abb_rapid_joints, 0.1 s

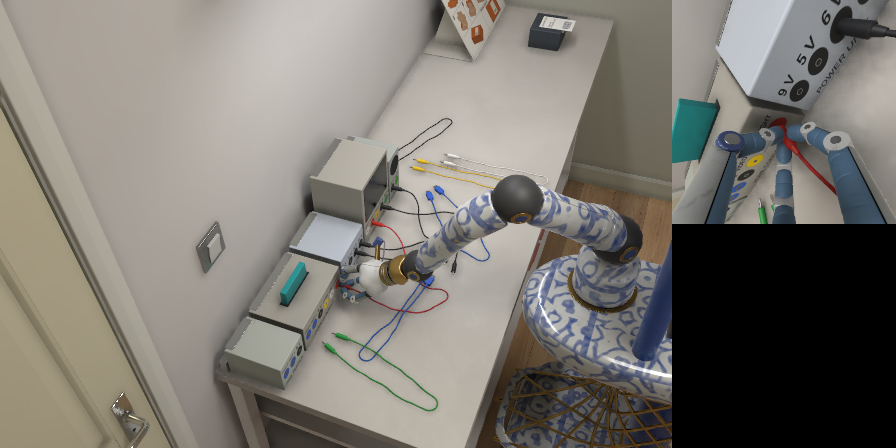R joints -45 45 -23 109 -148 20 0, 651 199 871, 79 1 -62, -62 -1 -79, 6, tips 0 -8 144, 10 7 145, -11 6 145. Torso joints 512. Base. Camera 68 1230 2287, 35 -61 -71, -90 -43 -8
MoveAbsJ [-44.6,45.5,-22.7,109.0,-148.2,20.1,-0.3], vmax, fine, tool0;
g_MoveTo 5.9;
Set_thumb [0.0,-8.4,143.5];
Set_index [10.3,6.6,144.8];
Set_middle [-10.5,6.3,145.0];
Set_torso [512.1];
Set_base [0.0,0.0,0.0];

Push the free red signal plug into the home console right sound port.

MoveAbsJ [-43.8,46.4,-22.5,107.2,-148.4,19.4,-0.4], vmax, fine, tool0;
g_MoveTo 11.6;
Set_thumb [0.0,-2.1,140.3];
Set_index [-19.7,-2.4,122.7];
Set_middle [19.5,-3.0,123.1];
Set_base [-0.1,0.0,0.0];
